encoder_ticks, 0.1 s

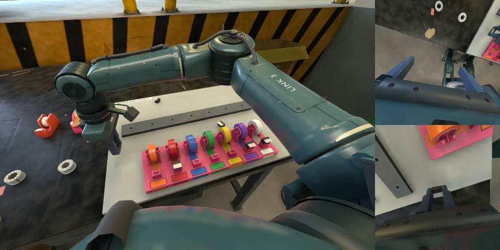R joints 99 2 -97 84 99 -84 4, 425 71 72, 1 1 -100, -98 22 0, 24. L joints 12 127 19 114 -43 100 -150, 289 337 312, 0 0 -100, 0 -100 0, 110. Torso joints 267. Base. Head -22 45. Camera 105 -30 418, 66 -26 -70, -37 -93 0
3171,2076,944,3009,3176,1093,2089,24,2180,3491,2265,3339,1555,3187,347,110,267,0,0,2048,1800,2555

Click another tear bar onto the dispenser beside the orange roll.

3196,2138,982,3129,3191,1058,1911,0,2180,3493,2267,3337,1557,3189,346,110,266,0,0,2048,1800,2555
